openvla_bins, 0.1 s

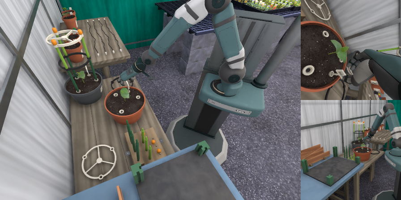R -141 -107 902, -16 29 94, -93 26 -24, 29, tips 15 25 124, 24 69 126, 7 69 125. Base. Camera 813, 1 -67 -74

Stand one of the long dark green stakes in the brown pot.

132 129 114 119 133 132 85 128 128 128 128 128 128 128 128 128 128 128 128
